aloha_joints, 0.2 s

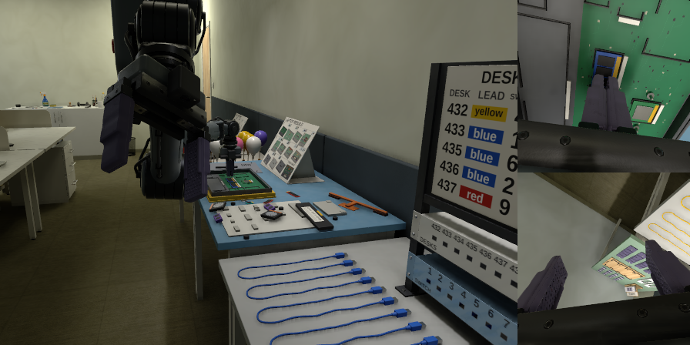R joints -6 6 94 134 4 -98 -44, -14 -706 389, -10 -67 -74, 75 43 -49, 94. L joints 4 3 54 87 -27 -92 -117, 318 553 52, 0 -1 -100, 100 0 0, 4. Torso joints 624. Base. Camera -19 -1100 490, 27 93 -25, 96 -27 1
[0.063, 0.055, 0.934, 1.517, -0.464, -1.607, -2.045, 0.04, -0.102, 0.107, 1.632, 2.340, 0.070, -1.717, -0.760, 1.00, 0.624, 0.000, 0.000, 0.000]

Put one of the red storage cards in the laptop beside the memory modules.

[0.068, 0.012, 0.927, 1.600, -0.487, -1.668, -2.050, 0.36, -0.102, 0.108, 1.633, 2.338, 0.070, -1.716, -0.761, 1.00, 0.624, 0.000, 0.000, 0.000]
